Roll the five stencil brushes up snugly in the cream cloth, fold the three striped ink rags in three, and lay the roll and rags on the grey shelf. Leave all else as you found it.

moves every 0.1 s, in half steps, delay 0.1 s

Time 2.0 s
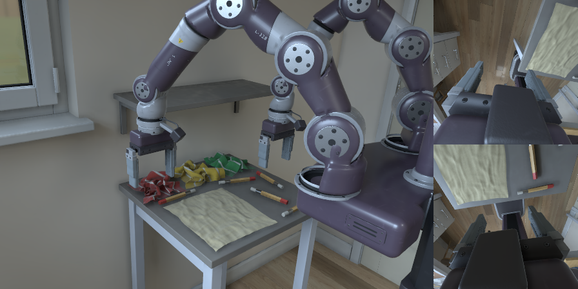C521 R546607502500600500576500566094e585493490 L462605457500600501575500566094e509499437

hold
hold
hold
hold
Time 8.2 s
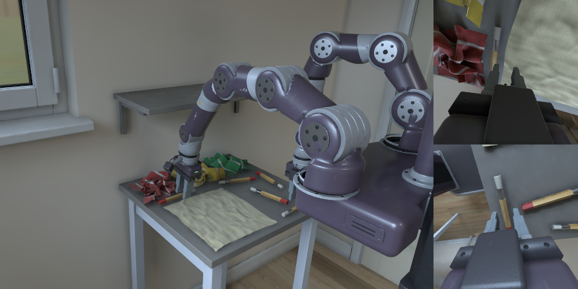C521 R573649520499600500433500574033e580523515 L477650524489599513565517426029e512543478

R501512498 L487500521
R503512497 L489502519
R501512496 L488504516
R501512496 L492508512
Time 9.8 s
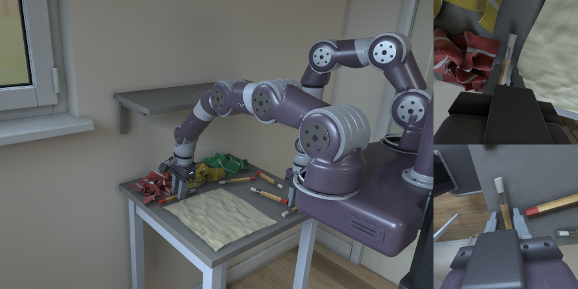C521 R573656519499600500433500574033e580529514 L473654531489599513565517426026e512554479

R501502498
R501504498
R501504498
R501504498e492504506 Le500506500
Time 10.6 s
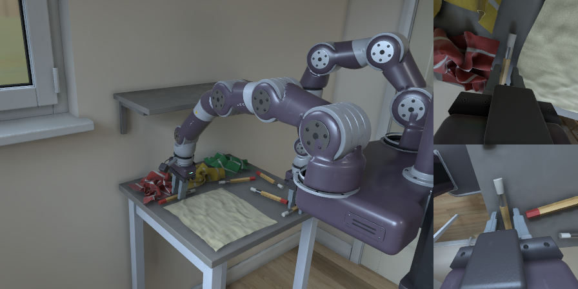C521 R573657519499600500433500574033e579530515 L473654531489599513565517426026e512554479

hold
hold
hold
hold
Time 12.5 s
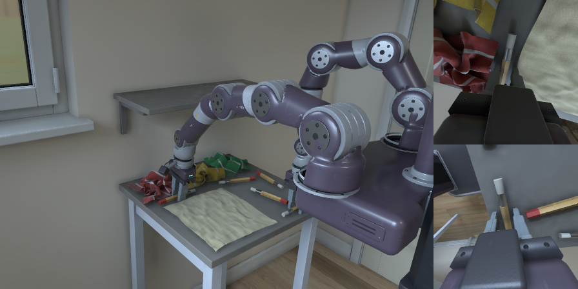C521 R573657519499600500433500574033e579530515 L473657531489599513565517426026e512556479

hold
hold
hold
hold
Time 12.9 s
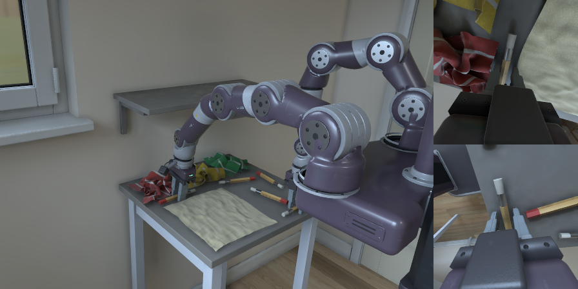C521 R573657519499600500433500574033e579530515 L473657531489599513565517426026e512556479

hold
R501498498500500500494 L501498498500500500494
hold
R501498498500500500494 L501498498502500501494
hold
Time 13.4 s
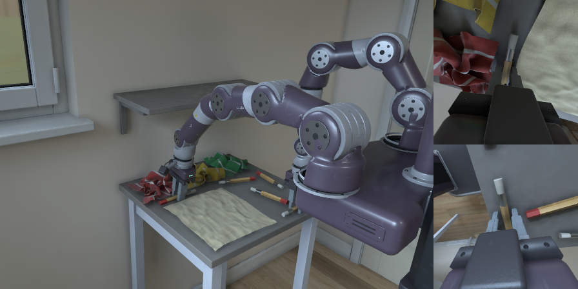C521 R573657519500600500433500574021e579530515 L473657531489599513565517426016e512556479

R500498500500500500494 L503498497500500500494
hold
R501498498500500500494
hold
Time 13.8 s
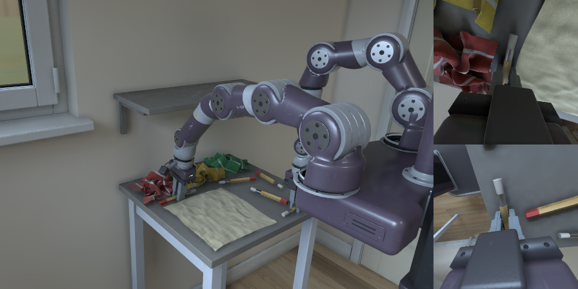C521 R573657519500600500433500574016e579530515 L473657530489599513565517426016e512556479

hold
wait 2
L504488495
L509480492502500501500
L516474485502502501500
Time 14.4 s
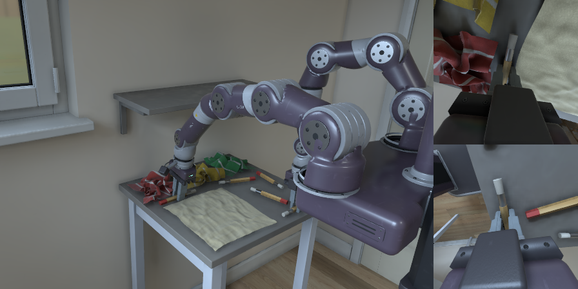C521 R573657519500600500433500574016e579530515 L473656530489599513565517426016e512555479

L525474477498502499500
L538476472497502497500
L550480467494502498500
L556488463493502496500
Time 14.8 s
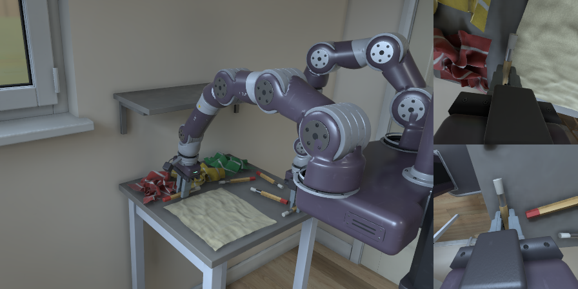C521 R573657519500600500433500574016e579530515 L478651526489599513564517425016e513545478

L557492465491502492500
L561498466489504491500
L563502467489504491500
L562506469489502491500
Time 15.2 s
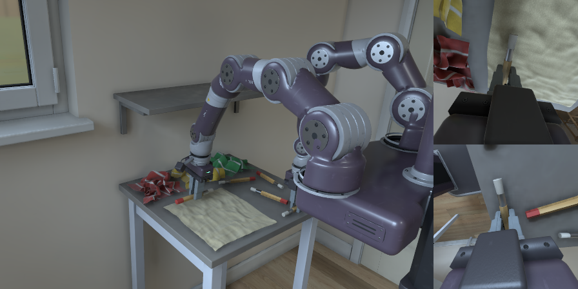C521 R573657519500600500433500574016e579530515 L491650519494600507563509423016e518536479

L557510470489502491500
L544512474492500493500
L531516479495500496500
L517520486
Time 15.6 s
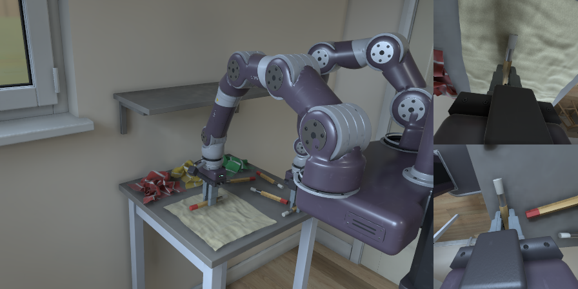C521 R573657519500600500433500574016e579530515 L501652514499600501562502422016e521536480

L509520489
L502512494
hold
hold
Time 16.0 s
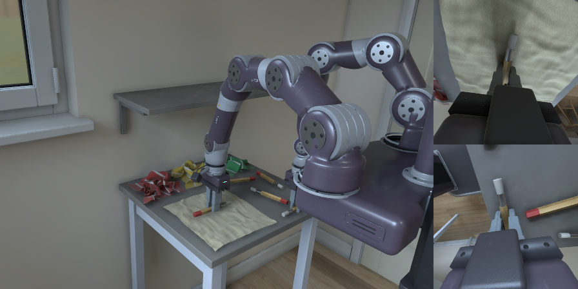C521 R573657519500600500433500574016e579530515 L503656512499600500562500422016e521538480

hold
L501500498500500500510
L501500498498500499506
hold
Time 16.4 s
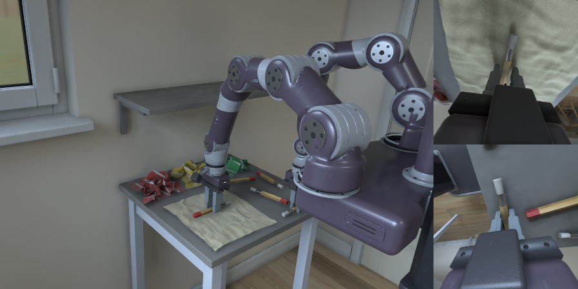C521 R573657519500600500433500574016e579530515 L503656512499600500562500422025e521538480

hold
hold
R501486498e497488500 L501490498e501502498
R498472499501500498500 L501480498
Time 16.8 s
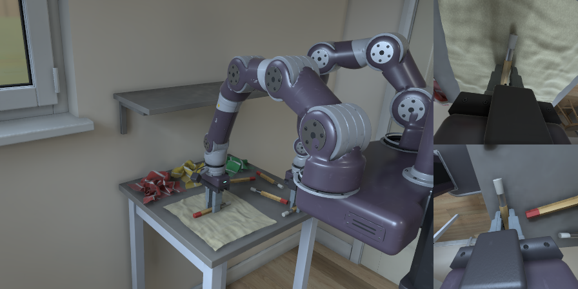C521 R573656519500600500433500574016e579529515 L503656512500600499562499422022e521538480

R493464499 L500468497
R484462497 L498460493501500498503
R468466491 L494460492
R454474489 L491466492
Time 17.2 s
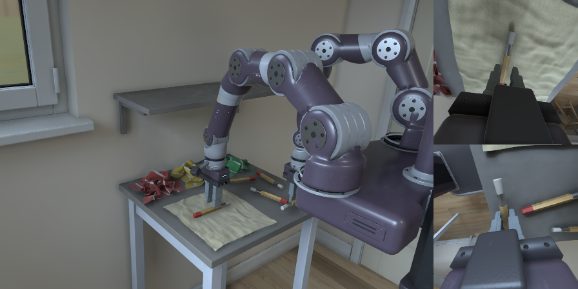C521 R571649519500600500433500574016e580524513 L502649511500600500562500422025e522534479

R465486491500502500500 L492480493
Re453490523
R500498500
Re431490543
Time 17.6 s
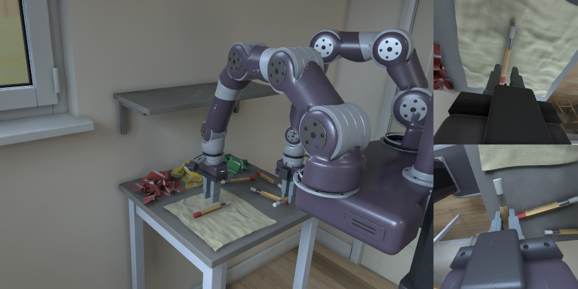C521 R565647518500600500434500575016e578522509 L501646510501600500562500422025e521530477

Re427490545
Re463494524
R494498498 L500498497
R477496493 L494492492
R464492490 L488488487
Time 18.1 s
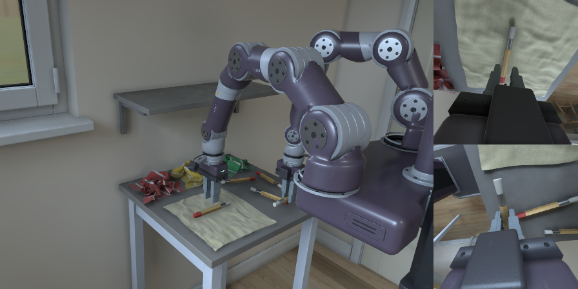C521 R564647518500600500434500575016e578522509 L501646510501600500562500422025e521530477

R455490488500502500500 L483486486
R445492487 L477486480
R430492487500502500500 L468482472
R421494484500502500500 L461480466499500502503
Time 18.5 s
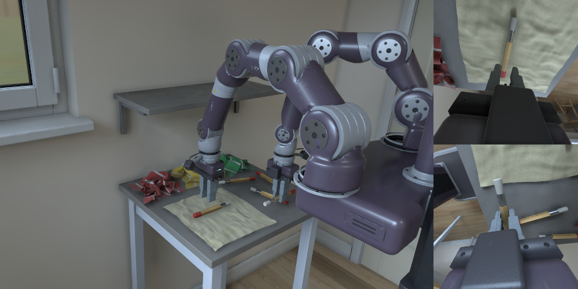C521 R553645515501600500435500576016e572523504 L497643507501600500562500422025e518527473

R420496486 L456482462
R424500490500502503500 L456482462
R423504494500504503500 L458482463
R423506497 L461484466
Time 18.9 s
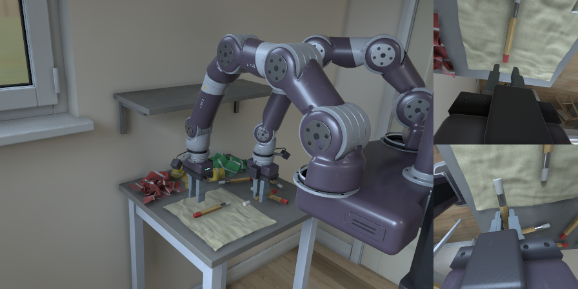C521 R537645513501600500436500577016e566527501 L487640499500600500562500422028e512524468

R423508497 L461486466500500500500
R426510494 L462486467
R430512487 L464486469
R438512480500502503500 L465486470499500502503
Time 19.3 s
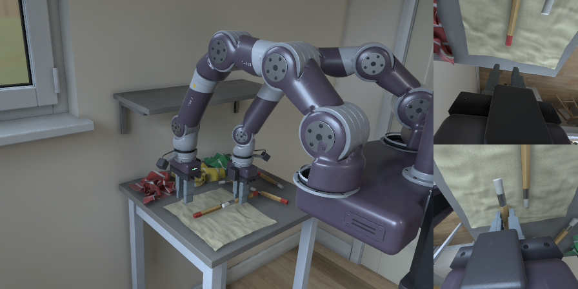C521 R520647512501600500437500577016e560536498 L479637492501600500562500422028e508522463

R447514473 L468488470
R458512472 L474490475
R470510477 L482492481500500500500
R485506487 L491494489
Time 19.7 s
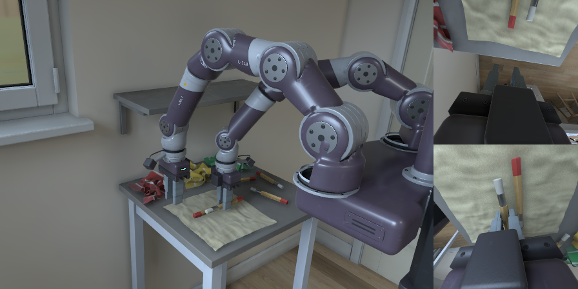C521 R510650507501600500437500578016e557542495 L472635487500600500562500422031e505522460

R497502495500500500500
hold
hold
hold
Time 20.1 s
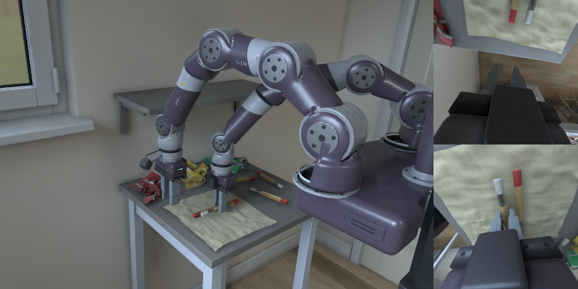C521 R508651505500600500437500578016e556544494 L471635486500600500562500422031e505522459

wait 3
L503498503
hold
L503498500
hold
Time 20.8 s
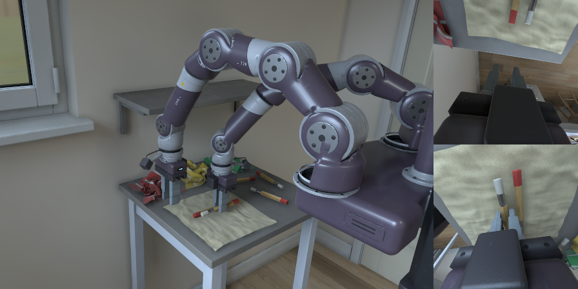C521 R508651505500600500437500578016e556544494 L471635486500600500562500422031e505522459

hold
R503500500
R503504500
R503510500
R501512498
R501514498499500502500
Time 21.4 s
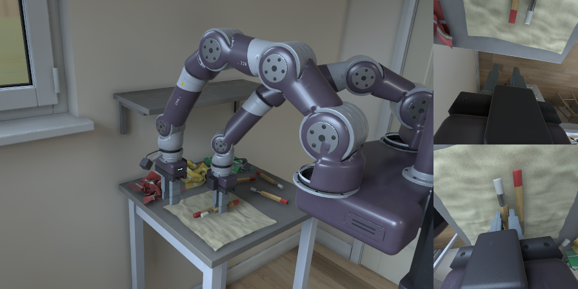C521 R508653505501600500437500578016e555546494 L471635486500600500562500422031e505522459

R500514500
R500512500
R501508498
hold
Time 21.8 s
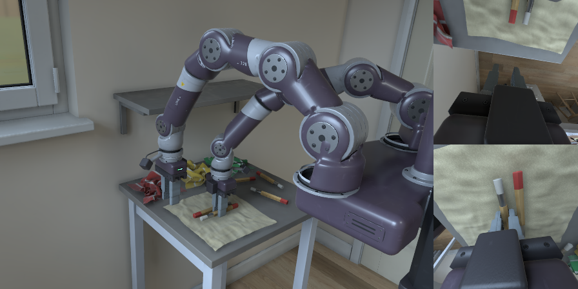C521 R508656505500600500438500578016e555549494 L471635486500600500562500422031e505522459

hold
hold
R503498500500500500510
R503498500500500500506
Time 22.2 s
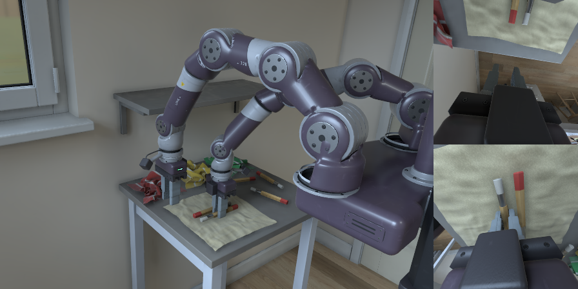C521 R507656505500600500437500578026e555549494 L471635486500600500562500422031e505522459

hold
hold
hold
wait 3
R503486500
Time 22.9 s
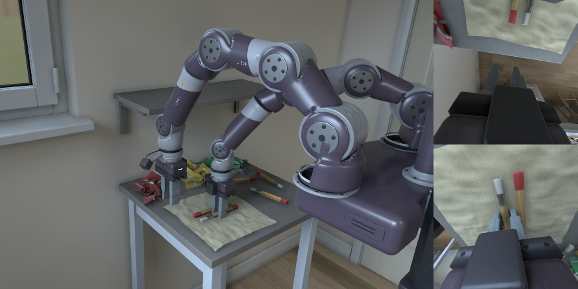C521 R508656505500600500437500578022e555549494 L471635486500600500562500422031e505522459

R504474501500500500503
R506464502
R510462506
R518466513500506500500
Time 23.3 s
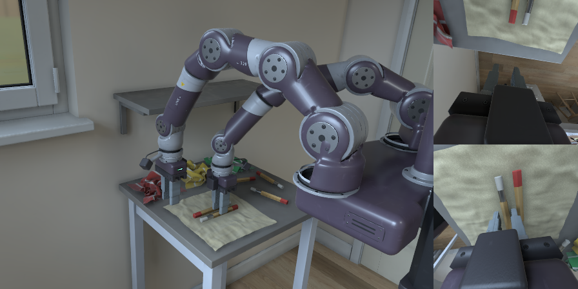C521 R508650506500600500438500578025e556543494 L471635486500600500562500422031e505522459

R530474521500512500504
R542482528500520500500
R549484538500526500500
R558486543500532500500
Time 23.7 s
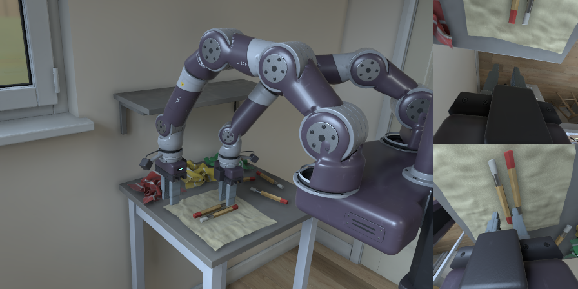C521 R516646511499600500448500586029e560536498 L471635486500600500562500422031e505522459

R561486545500536500504
R563488547501538498500
R561492545500538497500
R555496540498538499500
